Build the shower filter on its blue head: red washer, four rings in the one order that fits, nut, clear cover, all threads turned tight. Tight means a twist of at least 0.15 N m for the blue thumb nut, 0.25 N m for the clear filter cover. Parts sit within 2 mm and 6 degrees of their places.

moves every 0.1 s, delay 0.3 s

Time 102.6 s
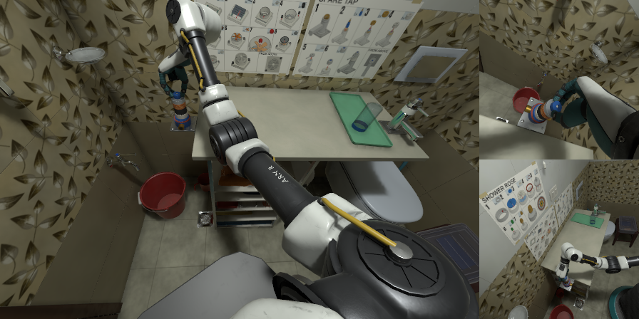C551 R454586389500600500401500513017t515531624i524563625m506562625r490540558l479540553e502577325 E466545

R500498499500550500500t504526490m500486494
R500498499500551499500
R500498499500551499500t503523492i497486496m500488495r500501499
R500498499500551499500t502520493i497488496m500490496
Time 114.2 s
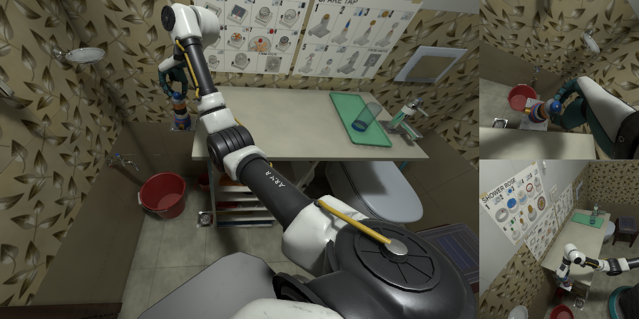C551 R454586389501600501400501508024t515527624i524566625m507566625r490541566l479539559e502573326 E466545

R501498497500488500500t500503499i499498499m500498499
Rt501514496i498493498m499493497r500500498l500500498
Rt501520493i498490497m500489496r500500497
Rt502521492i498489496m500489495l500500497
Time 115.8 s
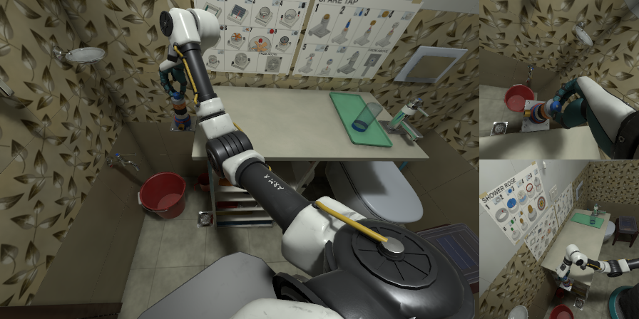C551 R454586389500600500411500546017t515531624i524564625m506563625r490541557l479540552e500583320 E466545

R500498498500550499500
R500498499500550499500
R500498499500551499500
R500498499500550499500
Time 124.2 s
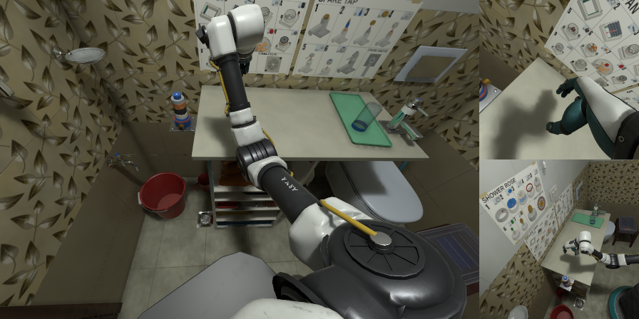C551 R506580401499600500491500600067t515506625i524587626m506587626r490540566l479540559e524591326 E466545

R557498503500507499500
R557497503500509499500
R557497502500512500500
R557497501500514500500
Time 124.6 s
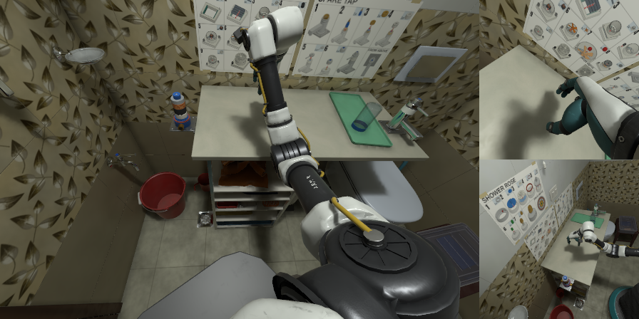C551 R529580403500600500498500600067t515506625i524587626m506587626r490540566l479540559e547590328 E466545

R557497499500516500500
R557497498501518500500
R557497498501520500500
R557496497500521500500
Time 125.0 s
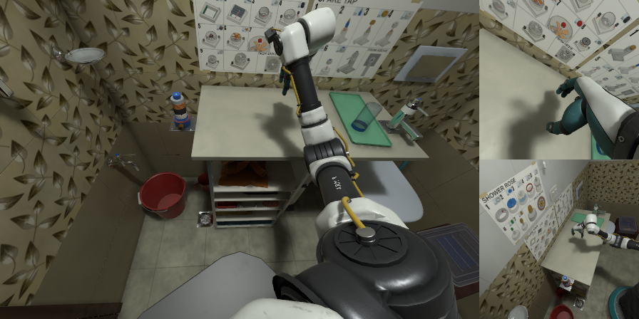C551 R552580404500600499517501599067t515506625i524587626m506587626r490540566l479540559e568585324 E466545

R557496496500523500500
R557497495500525499500
R556497494500526499500
R557497493500528500500
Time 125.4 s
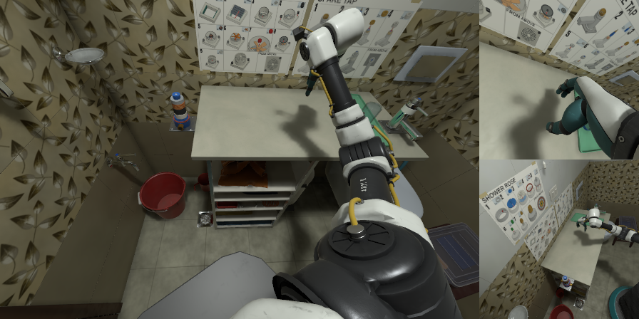C551 R573579404499600500541500591067t515506625i524587626m506587626r490540566l479540559e583579319 E466545

R558497492500529500500
R558498492500529499500
R556499491500529499500
R556500491500528499500
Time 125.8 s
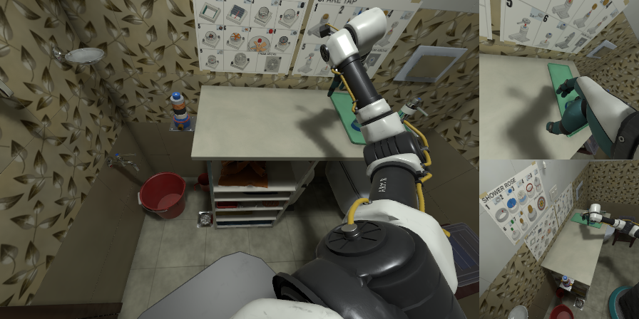C551 R596579403499600500572501569067t515506625i524587626m506587626r490540566l479540559e592570315 E466545

R555502491500524499500
R551504491500518499500
R540506493500511499500
R527507496
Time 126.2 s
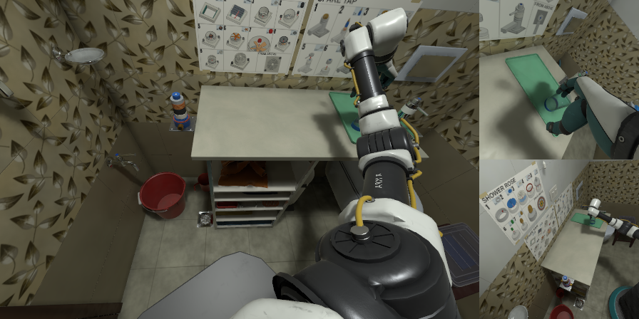C551 R622579400499600501595501532067t515506625i524587626m506587626r490540566l479540559e586569320 E466545

R512505499
R503501499500499499500
hold
hold
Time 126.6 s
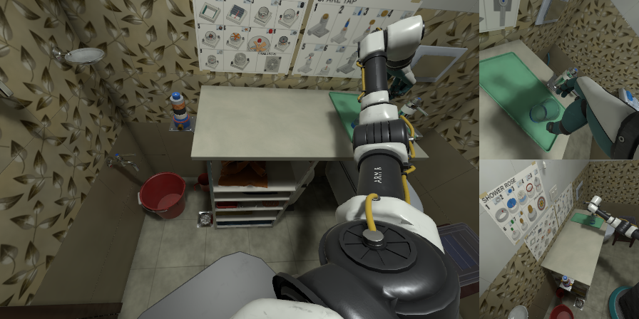C551 R635582398500600500597500523067t515506625i524587626m506587626r490540566l479540559e584566323 E466545

hold
R499498497500500500500
R500501496
R500507495
R500513494
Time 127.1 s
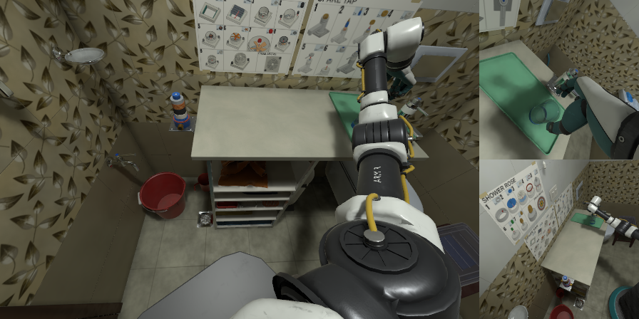C551 R635582399500600500597500523067t515506625i524587626m506587626r490540566l479540559e584566323 E466545

R500519495
R500519496t500504500i500496500m500495500
R499516497
R499509497t500504500i500496500m500495500
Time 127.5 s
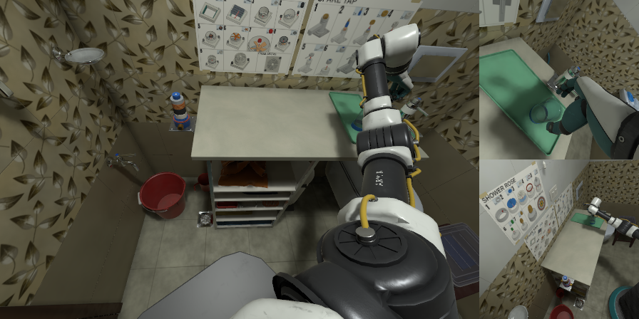C551 R636588398500600500597500523067t515506625i524587626m506587626r490540566l479540559e589568319 E466545

R499504497t500504500i500496500m500495500
Rt500504500i500495500m500495500
R499499497i500495500m500495500
Rt500499500i500495500m500500499
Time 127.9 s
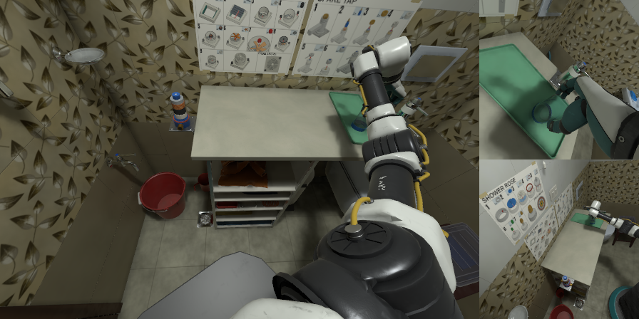C551 R635593398500600500597500523057t515510625i524582626m506582626r490540566l479540559e591569316 E466545

Rt500501500i500499500m500499500
Rt501510499i499497499m500495499r500500499l500500499
Rt501519498i499493499m500491498r500500497l500500497
Rt501523496i499490498m500489497
R499498496t501522497r500500497
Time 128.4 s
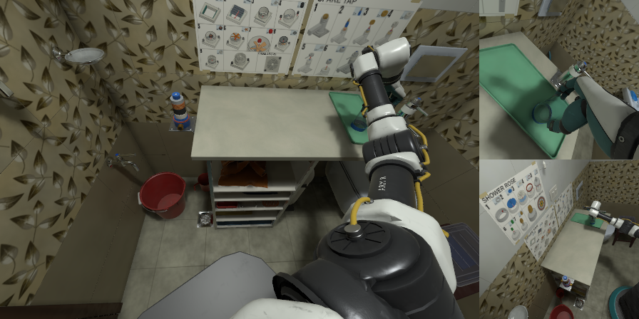C551 R635593398500600500597500523054t515510625i524579626m506579626r490540566l479540559e591570316 E466545

R499498495t501523496i499488498m500487497r500500497l501501498
Rl501501498
Rr500500497l500501498
hold
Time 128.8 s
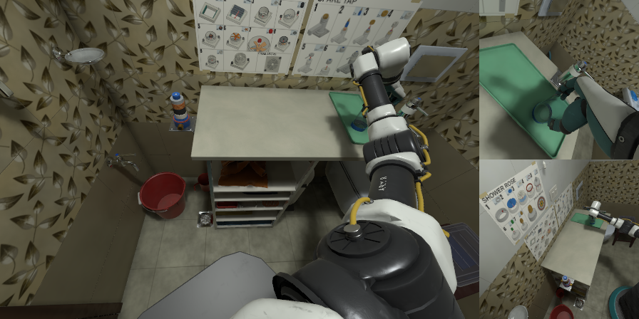C551 R635593398500600500597500523051t515513624i524578625m506579625r490540562l479540556e592569315 E466545

Rr500501497l500500498
R499497497
R496487498
R492475499r499501498l500501498
R482465502
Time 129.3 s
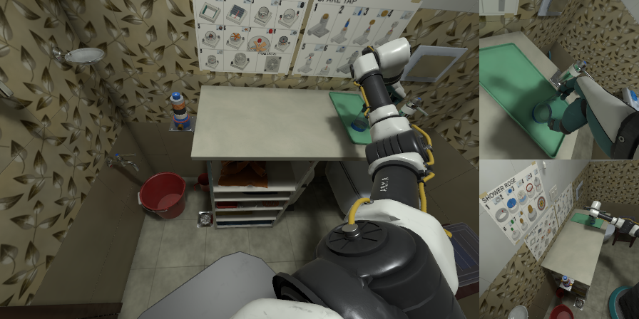C551 R635593398500600500597500523051t515512624i524578625m506578625r490540559l479541554e593569315 E466545

R472460505
R461461508500496500500r500502499
R454465509500491500500
R451472509500486500500
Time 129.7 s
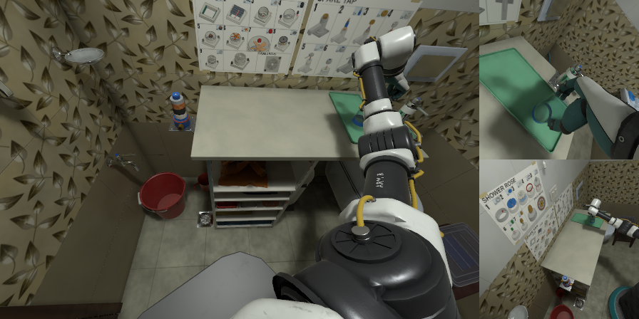C551 R631583399500600500597500523051t515512624i524578625m506578625r490541556l478542551e582568323 E466545

R449477509500483500500
R447481509500481500500
R445484509500480500500
R444486508500479500500
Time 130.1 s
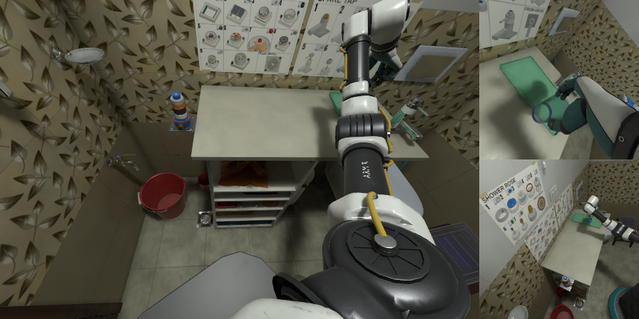C551 R615572403500600500594500534051t515512624i524578625m506578625r490543556l478542551e574567328 E466545

R443488507500477500500
R443489506500476501500
R443490505500475501500
R443491504500474501500
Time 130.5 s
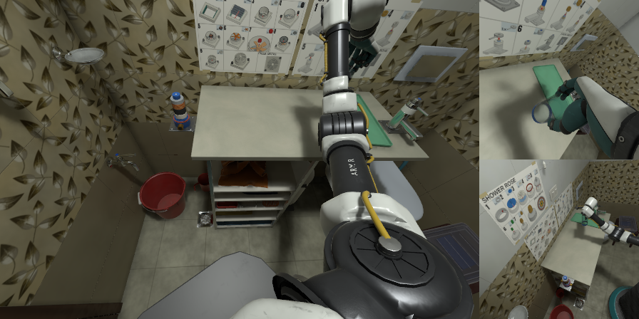C551 R590565407501600500579500562051t515512624i524578625m506578625r490543556l478542551e562570332 E466545

R442492503500474500500
R442492502500473500500
R442492501501472501500
R443493499501471501500
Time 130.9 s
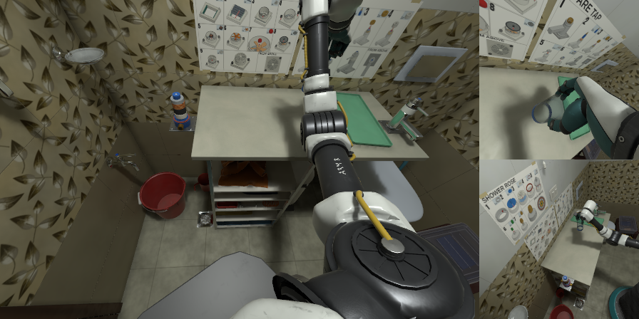C551 R570562410500600500556500583051t515512624i524578625m506578625r490543556l478542551e555571334 E466545

R443494498500470500500
R442494497500470500500
R442494497500470501500
R443494495500469501500
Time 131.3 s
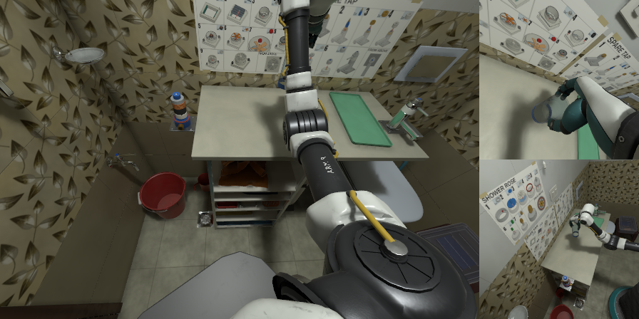C551 R547560411500600500520500598051t515512624i524578625m506578625r490543556l478542551e544572335 E466545

R443494494500468500500
R443495492500468500500
R442495491500468501500
R442495490500469501500
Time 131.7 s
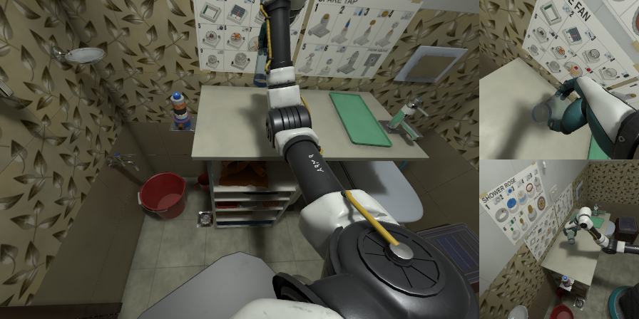C551 R520558410500600500472500596051t515512624i524578625m506578625r490543556l478542551e531569335 E466545

R443495489500469501500
R444496487501469501500
R444497485501469501500
R444498483500470500500
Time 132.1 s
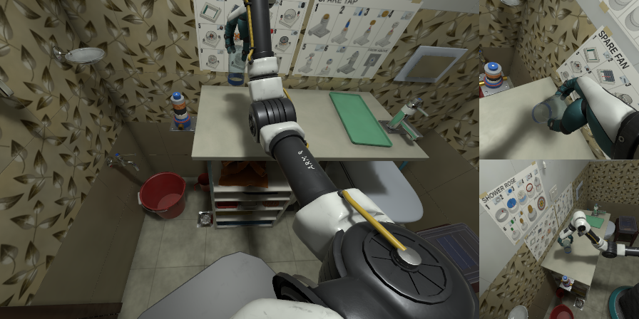C551 R497557407500600499433501574051t515512624i524578625m506578625r490543556l478542551e519563335 E466545

R445498481500471500500
R447500479500472500500
R450502478500474501500
R461503480500479501500
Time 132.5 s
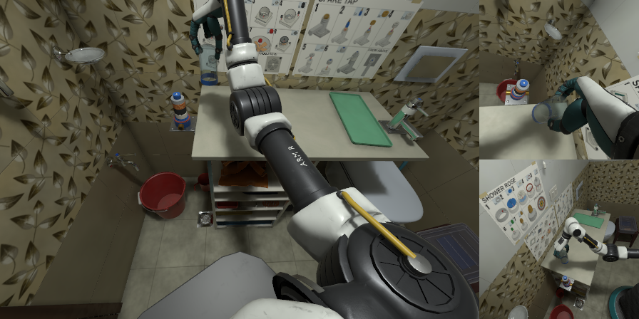C551 R477557402500600500410500543051t515512624i524578625m506578625r490543556l478542551e511557333 E466545

R473503483501486501500
R487502489501493500500
R495500494
R500498498
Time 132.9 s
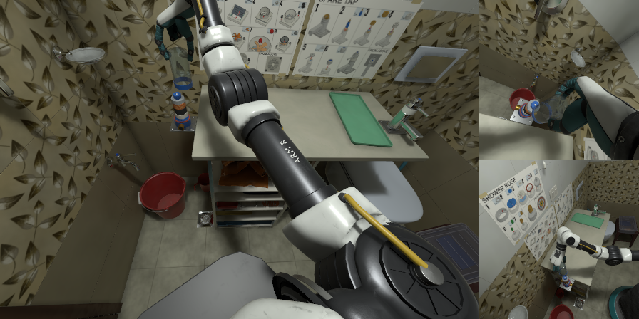C551 R457558394500600499400500508051t515512624i524578625m506578625r490543556l478542551e502548329 E466545

hold
hold
R500498498500500500500
R500499497t502523497
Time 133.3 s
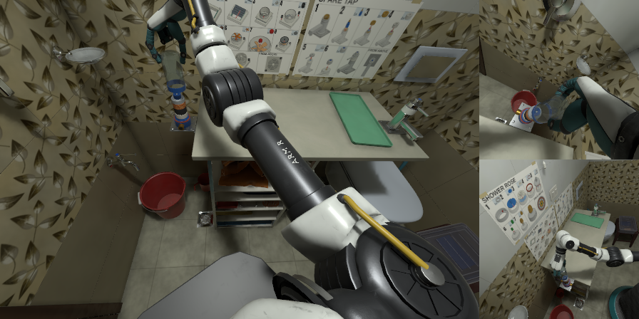C551 R454559392500600500400500502051t515512624i524578625m506578625r490543556l478542551e500548328 E466545

R499503493
R499508489
R498517490
R499523494
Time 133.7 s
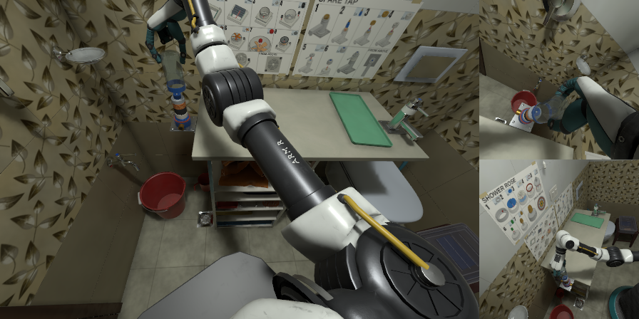C551 R454560391500600500400500502051t515512624i524578625m506578625r490543556l478542551e500549328 E466545

R499528497
R500529498
R500530498
R500531498
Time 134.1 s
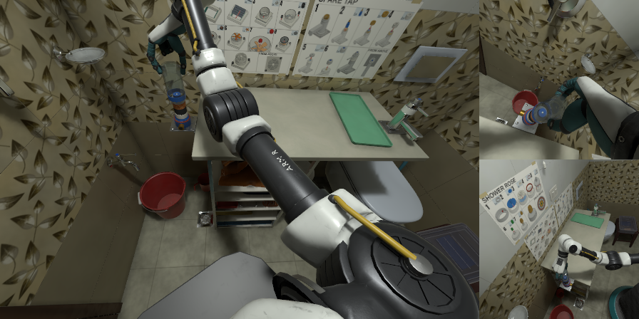C551 R453569389500600500400500502051t515512625i524578625m506578625r490543556l478542551e500561328 E466545

R500525498
R500518498
R500511499
R500509499
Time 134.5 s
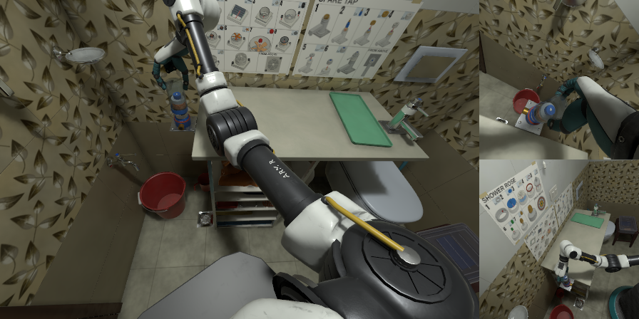C551 R453582389500600500400500502051t515512625i524578625m506578625r490543556l478542551e501570326 E466545

R500505498
hold
hold
R500500498499507500500
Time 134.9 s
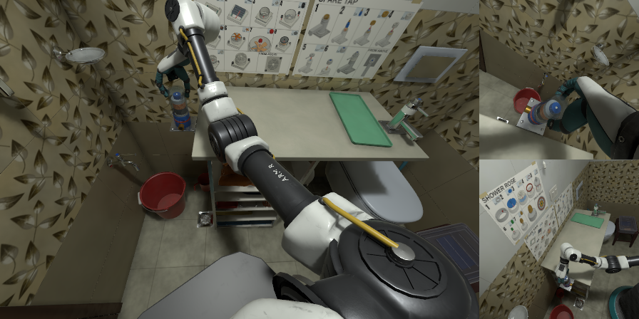C551 R453586389500600500400500502051t515512625i524578625m506578625r490543556l478542551e502573326 E466545

R500500498500517500500t502526496m500487497
R500500498500529500500t502526495
R500501498500539500500i498488498
R500501498500546500500
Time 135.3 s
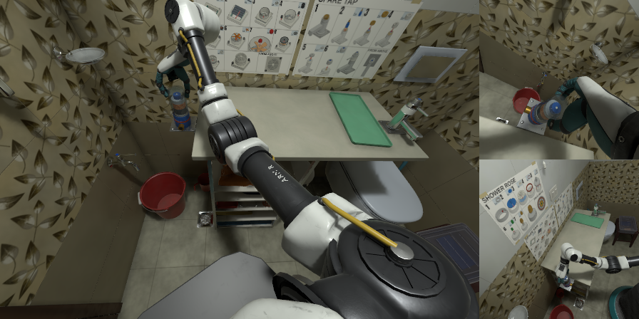C551 R453586389500600500401500512051t515512625i524578625m506578625r490543556l478542551e502576325 E466545

R500501498500550500500
R500501498499552500500
R500501498499551500500
R501501498500551499500
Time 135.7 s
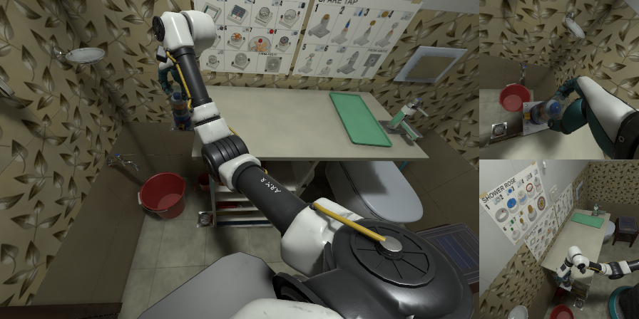C551 R453586390500600500425500566051t515513624i524578625m507578625r490543556l478542551e496585317 E466545

R501501497500552499500
R500501497500552499500
R500500497500551499500
R500500497500550499500m499485496
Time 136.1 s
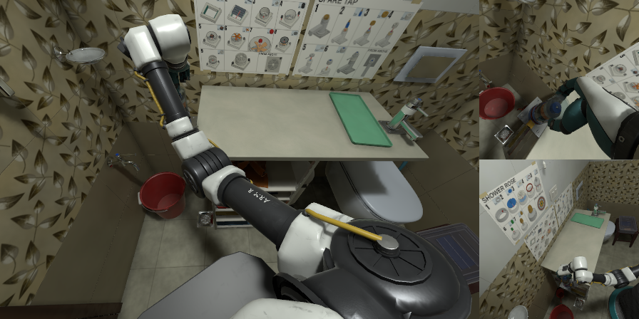C551 R454586390499600500478500597051t515513624i524578625m507579625r490543556l478542551e489586311 E466545

R500500497500548499500
R500500497500543500500
R500500497500535500500t502520497i499489499m500488497
R501500497499520500500t501508499i500496500m500495499
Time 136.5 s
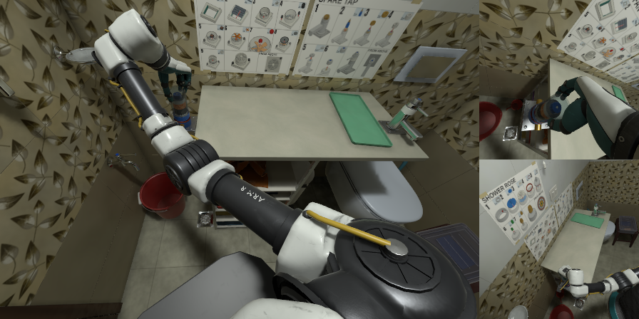C551 R454586390500600500553500585051t515513624i524578625m506578625r490543556l478542551e480574309 E466545

R501500497499504500500t500499500i500501500m500501500
R500500497500490500500t499497500i500503500m500503500
R500500497500480500500t499496500i500505500m500505500
R499499498500468500500t499494500i500508500m500508500r500499502l500499501
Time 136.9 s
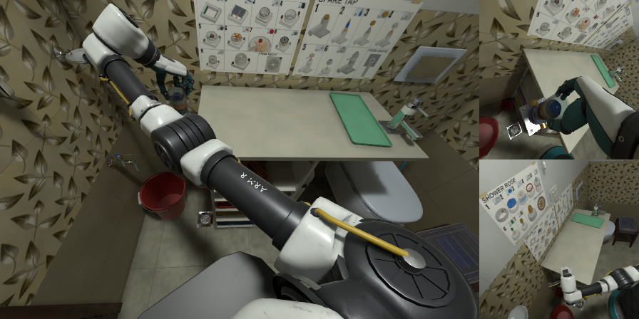C551 R454586390500600500576500565052t516512624i524579625m506579625r490543556l478542551e479564311 E466545

R500498499500458500500t499496500r500498506l501498505
R501498498500451500500i499503500m500503500r500498504l500499504
R501498498501447500500r500497504l500499503
R500497498501445500500t500501500i500499500r500499505l501498503
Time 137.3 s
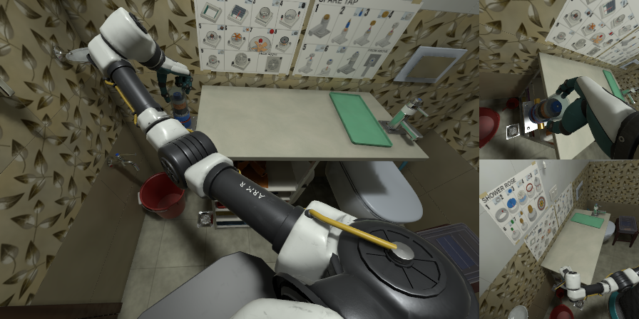C551 R454586389500600499544501590066t515506624i524587625m506587625r490542558l478541552e481577308 E466545

R500497499501444500500l501498503
R500497499500445500500
R500498499500445500500r500500502l500500501
R500498499500444500500r500500501l500501501
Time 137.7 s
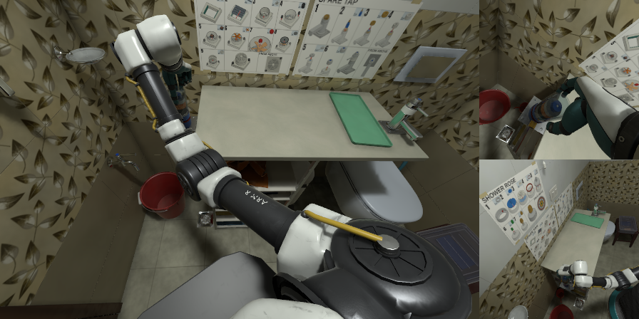C551 R454586389500600500470500595066t515506624i524587625m506587625r490540564l479538557e488586310 E466545

R500497498500444500500t500501500i500498500m500499500l500501502
R500497498500446500500t500505500i500494500m500495500
R500497498499449501500
R500497498499455501500t500505500i500495500m500495500
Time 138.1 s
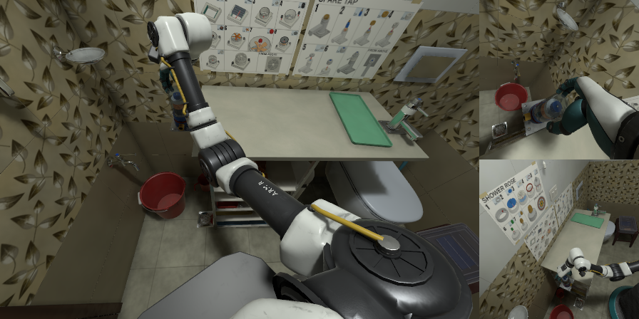C551 R454586389501600500416500555065t515507624i524587625m506587625r490540566l479539559e497585317 E466545

R501497498499464501500t500504500i500495500m500495500
R500498498500471500500t500504500i500495500m500495500
R501498498500480500500t500501500i500499500m501500500
R501498498500490500500t500510499i499496500m500496499r500500499l500500499
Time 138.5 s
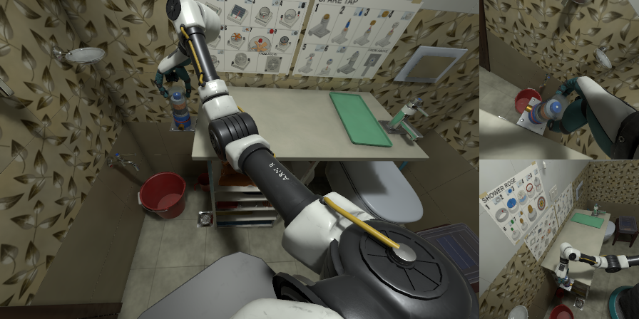C551 R454586389500600500401500485055t515511624i524581625m506581625r490540566l479539560e502568327 E466545

Rt500520497i499491499m500492498r500500497l501500497
Rt501525496i499487498m500488497
Rr500500497
Rt500524496i499485498m500486497r500500497l501500497
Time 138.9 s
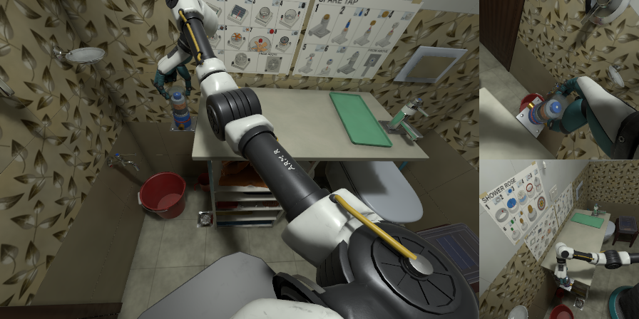C551 R454586389500600499405500467052t516513624i524580625m506581625r490540565l479539559e502557329 E466545

hold
Rr500500497
R501497498t500525495r500500497l500500498
hold
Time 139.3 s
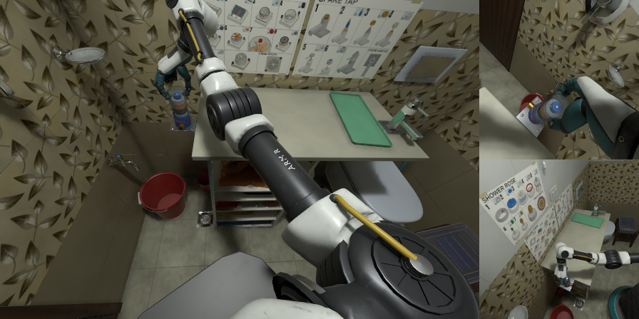C551 R454586389500600499405500468051t516514624i524579625m506580625r490540561l479539556e502557329 E466545

hold
R501498498501507500500r499501498l500501498
R501498498501516500500
R501498498500526500500
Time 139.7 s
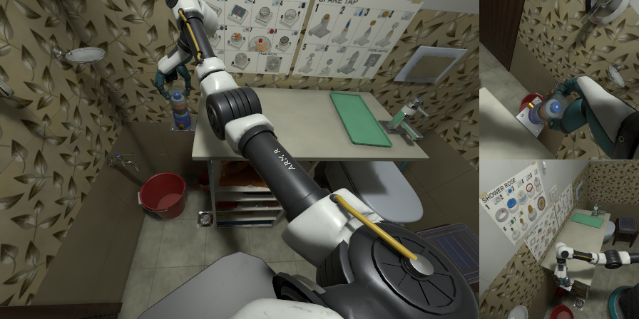C551 R454586389500600499405500468051t516514624i525579625m506580625r491540558l479539553e502557329 E466545

R501498499500532500500
R501498499500538500500t503525495r500502499l500501499
R501498499500545500500
R501498499500550500500
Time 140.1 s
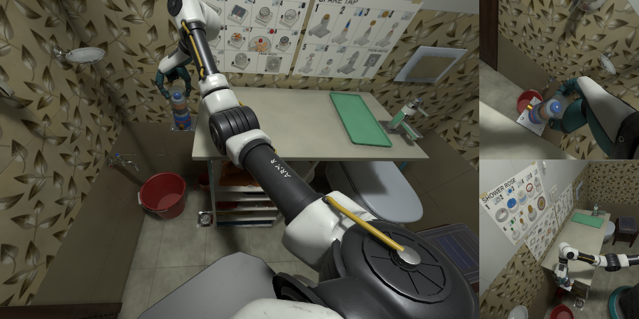C551 R454586389500600500400500493051t514514624i525579625m506580625r490540557l479540552e502568327 E466545

R501498498500551499500
R501498498500550499500
R501498499500550499500
R501498499500550499500
